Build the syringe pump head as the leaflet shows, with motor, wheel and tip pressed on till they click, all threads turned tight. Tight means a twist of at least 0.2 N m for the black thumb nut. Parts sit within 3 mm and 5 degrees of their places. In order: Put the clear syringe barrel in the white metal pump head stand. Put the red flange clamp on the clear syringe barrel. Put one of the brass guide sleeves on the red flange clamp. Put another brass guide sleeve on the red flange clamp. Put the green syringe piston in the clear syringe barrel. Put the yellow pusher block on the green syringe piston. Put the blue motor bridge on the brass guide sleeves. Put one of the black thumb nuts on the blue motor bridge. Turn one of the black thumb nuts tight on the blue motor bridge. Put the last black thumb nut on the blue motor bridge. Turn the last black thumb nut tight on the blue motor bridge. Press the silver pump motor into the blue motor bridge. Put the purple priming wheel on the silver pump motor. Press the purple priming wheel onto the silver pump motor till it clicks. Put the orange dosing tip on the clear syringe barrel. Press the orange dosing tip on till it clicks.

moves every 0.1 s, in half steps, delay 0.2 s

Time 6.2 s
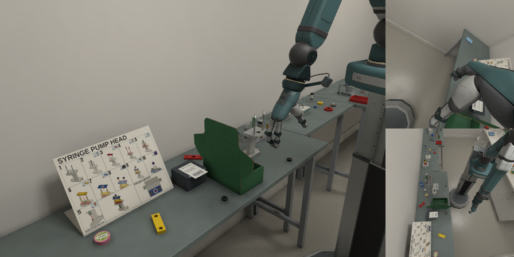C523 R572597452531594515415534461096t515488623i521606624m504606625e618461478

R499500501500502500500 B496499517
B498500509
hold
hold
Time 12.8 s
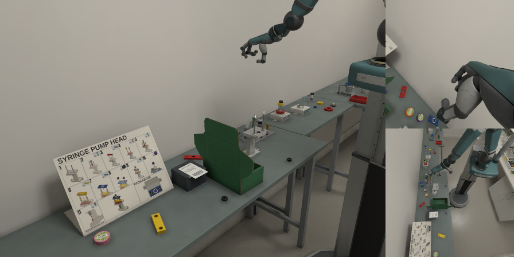C523 R563562581479596518426473562029t516517607i516577607m506543574e640451521

R525484614496518496500
R525484614493518493500
R526484613492518491500
R526486613490516493500
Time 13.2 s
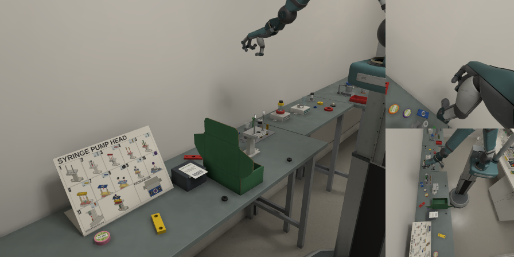C523 R568559604485597517435477573029t516517607i516577607m506543574e639455529

R526486613490516493500
R526486613487516493500
R526488610486514491500
R526488607487514493500
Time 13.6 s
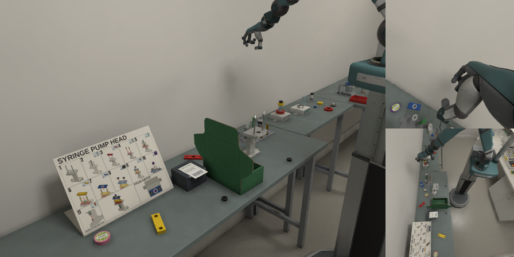C523 R572556627493599511444487582029t516517607i516577607m506543574e637461540

R524490593489512494500
R519490573492508494500
R513494543496504496500
R508496517
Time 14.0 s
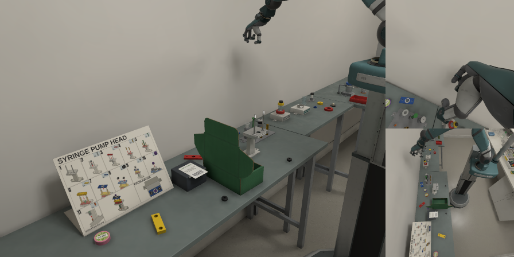C523 R577554647499600501451499587029t516517607i516577607m506543574e635471552

R503498503
hold
hold
R500504500
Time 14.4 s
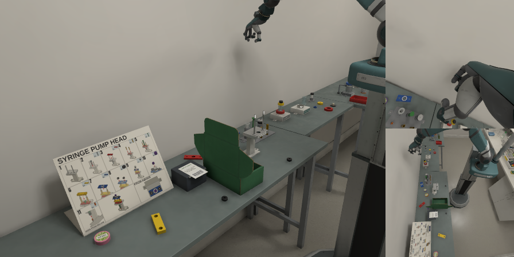C523 R578553651500600500452500588029t516517607i516577607m506543574e635472554

R500508500e500508500
R499516499e500518500
R499524499e500526500
R500532500e500532500
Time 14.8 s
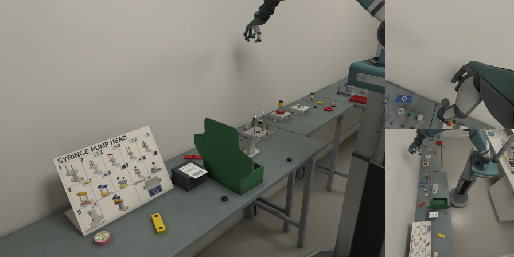C523 R578555651500600500452500588029t516517607i516577607m506543574e635474554

R500538500e500538500
R500546500e500544500
R500552500e499546501
R500550500e499544501
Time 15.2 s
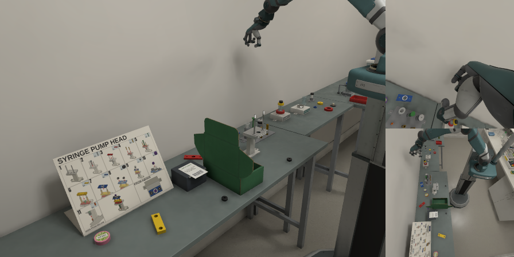C523 R578562651500600500452500588029t516517607i516577607m506543574e635481554

R500542500e500540500
R501540499e500540500
R501540499e500542500
R500542500e500544500
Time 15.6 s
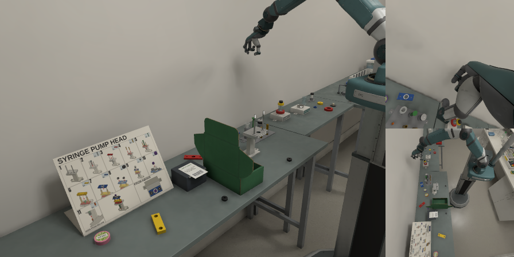C523 R578572651500600500452500588029t516517607i516577607m506543574e635490554

R500542500e500544500
R499544499e500544500
R499542499e500544500
R500544500e500544500
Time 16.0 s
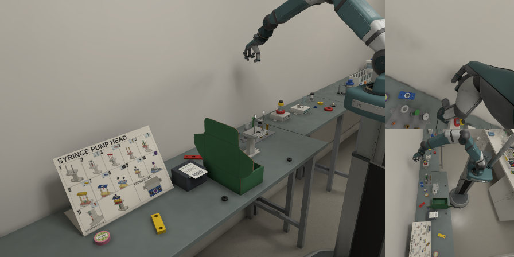C523 R578581651500600500452500588029t516517607i516577607m506543574e635500554

R500542500e500544500
R500544500e500544500
R500542500e500544500
R500544500e500544500
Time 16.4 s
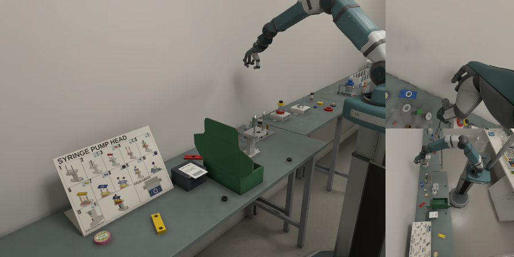C523 R578590651500600500452500588029t516517607i516577607m506543574e635509554

R500544500e500544500
R500542500e500542500
R500542500e500542500
R501542499e500542500
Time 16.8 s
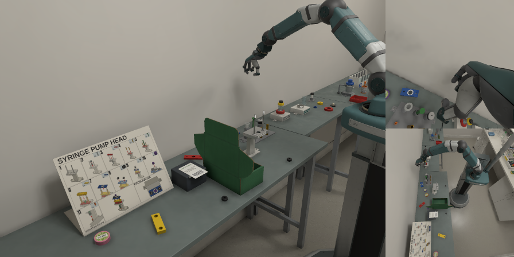C523 R578600651500600500452500588029t516517607i516577607m506543574e635518554

R501544499e500544500
R500542500e500544500
R500544500e500544500
R500542500e500544500
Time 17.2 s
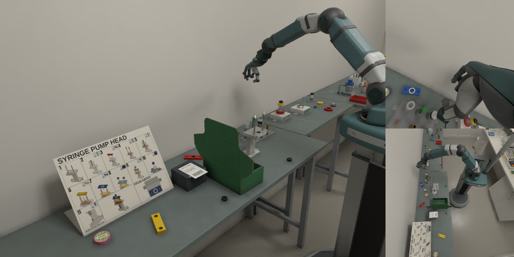C523 R578609651500600500452500588029t516517607i516577607m506543574e635527554

R500544500e500544500
R500542500e500544500
R499542499e500544500
R499542499e500544500
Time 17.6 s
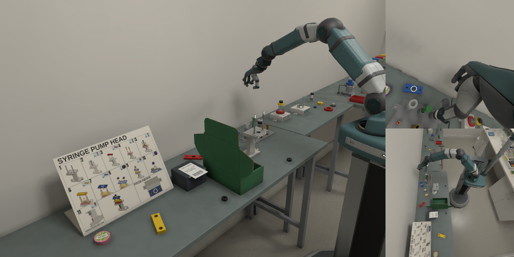C523 R578618651500600500452500588029t516517607i516577607m506543574e635536554

R500544500e500544500
R500544500e500544500
R500542500e500544500
R500536500e501542499
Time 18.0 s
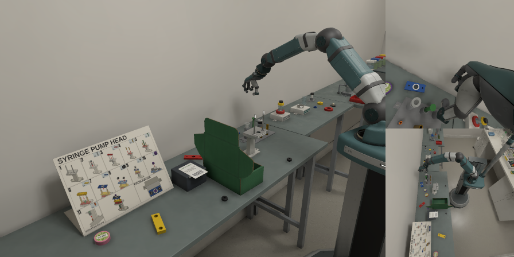C523 R578627651500600500452500588029t516517607i516577607m506543574e635546554

R500528500e501536499
R500520500e501526499
R500512500e500514500
hold
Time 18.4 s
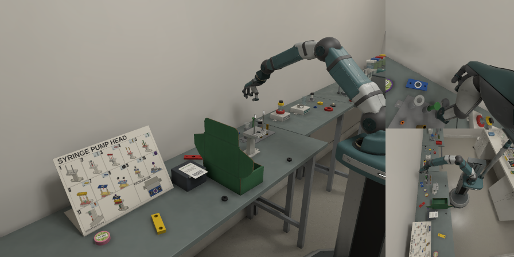C523 R578634651500600500452500588029t516517607i516577607m506543574e635553554

hold
R499518496507500504500
R496536493517498509500
R492558488524498513500
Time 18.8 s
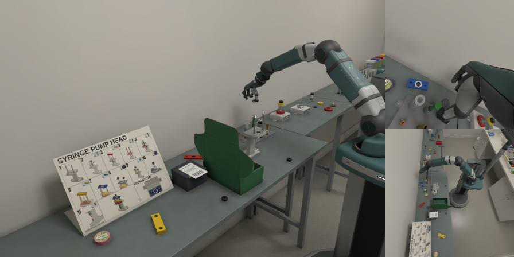C523 R578635651500600501452499588029t516517607i516577607m506543574e635553553

R490574487524498513500
R489588488511498506500
R487590493493498496500
R489578497479498489500
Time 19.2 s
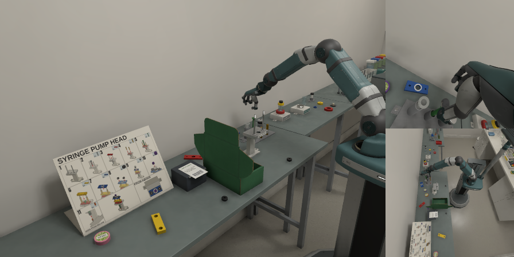C523 R576648649491598515452482586029t516517607i516577607m506543574e634555554

R492560500474498486500
R494548500482500490500
R499542499
R500536497499500499500
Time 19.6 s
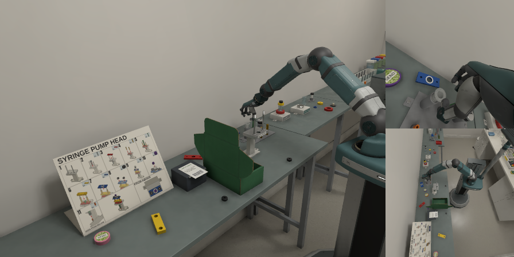C523 R574663648499600502450498586029t516517607i516577607m506543574e630564560

R500526500
R500514500
R500504500
hold
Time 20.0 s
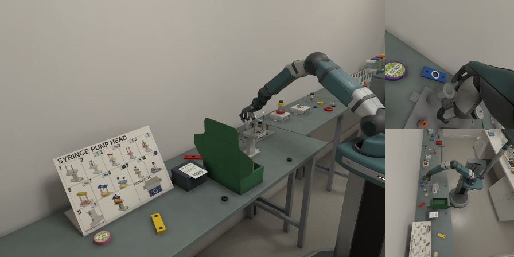C523 R574670648500600500450500586029t516517607i516577607m506543574e629567562

R500500500
Rt501505500i501495500
hold
Ri501495500
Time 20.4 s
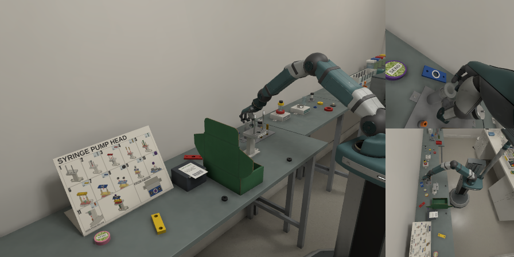C523 R574670648500600500450500586027t516517607i516576608m506543574e629567562

Rt500503500i500495500
Ri500495500
Ri500495500
Rt501503500i501495500
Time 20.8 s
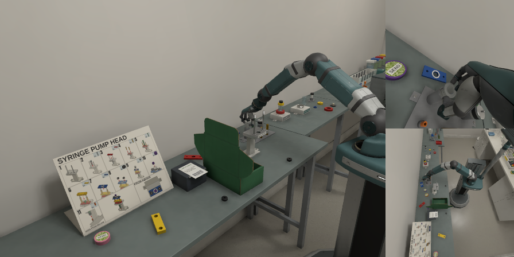C523 R574670648500600500450500586019t517523607i517569608m506543574e629567562

Rt500499500i500499500
Rt500502499i500498499m500500499
Rt500504498i501496498m500500497
R500496500t500505498
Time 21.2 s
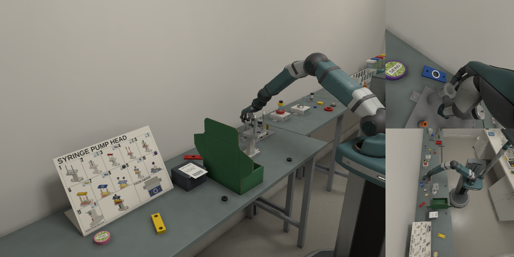C523 R574670648500600500450500586018t517522607i517567608m506543574e629567562

R500480500t500505498i501494498m500500497
R500458500t501505499m500500497
R500438500m500500497
R500428500m500500497
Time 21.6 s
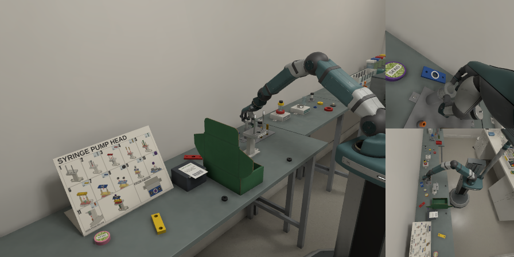C523 R574666648500600500450500586015t517525606i518567607m506544570e629565561

R500424500
R500422494i501493498m500500497
R498424474500498500500
R496430449497496500500t500505499i501495499m500500497
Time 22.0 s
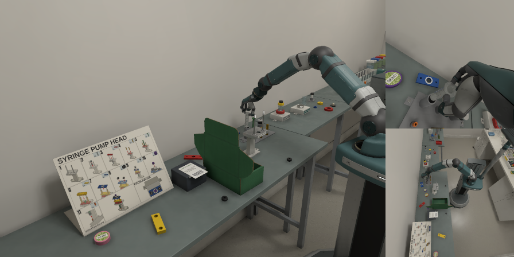C523 R574650647500600500450500586012t518526606i518564607m506544567e632558556

R492436425497494500500t500505499i501496499
R493440411497492500500m500501498
R493446402499490501500t500505499i500495499
R495452395499490501500t500505498m500501499
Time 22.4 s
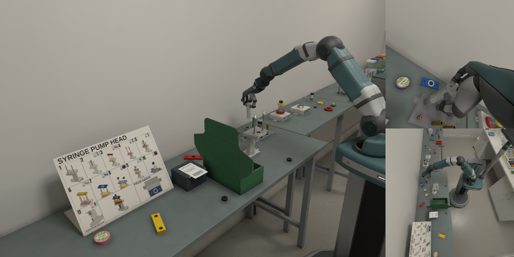C523 R574636634500600499446500584008t518529606i518562607m506544564e636546545

R495460392497490500500i501494498
R496464391499488499500
R501474387500486500500
R506486387500486500500
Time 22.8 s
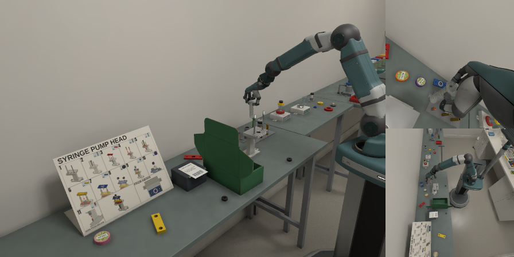C523 R573627612499600499440500580008t518530607i518562608m506545563e642535529

R513502403499488499500
R518518426499492499500
R514532454499494499500
R506540478
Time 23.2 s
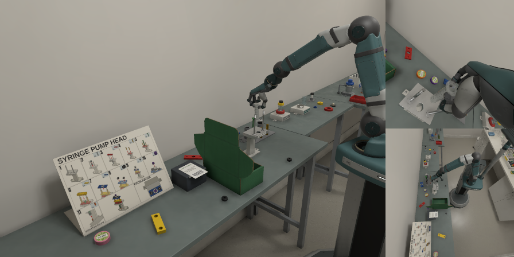C523 R577627592499600500434500575008t518530607i518562608m506545563e649530517

R502538493
R499530499500500500500
R500514500
hold
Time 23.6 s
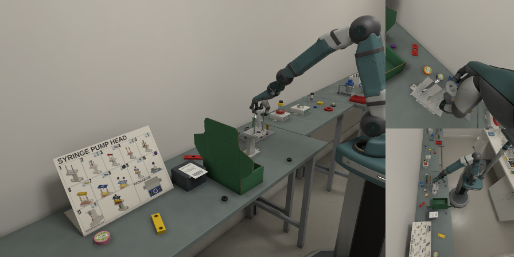C523 R578634590500600500433500574008t518530607i518562608m506545563e648530518

hold
R501506501503504506500
R503510503505508511500
R503512503504508510500
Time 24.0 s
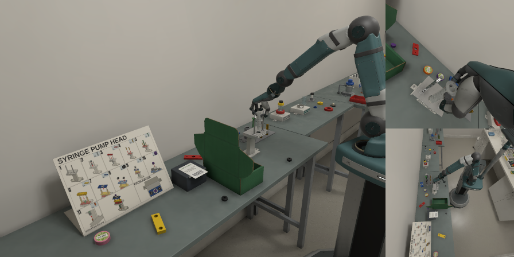C523 R578635590499600501433499575008t518530607i518562608m506545563e648530518

R501514501
R500512500
R500510500
R500508500
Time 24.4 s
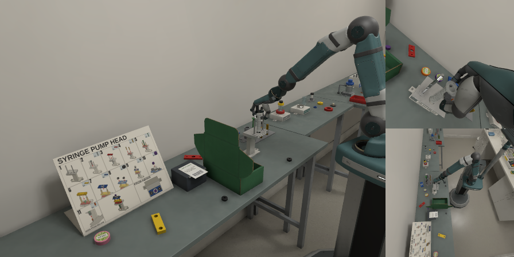C523 R578638590494600502436494577008t518530607i518562608m506545563e647531519

R500510500
R500510500
R500508500
R500506500
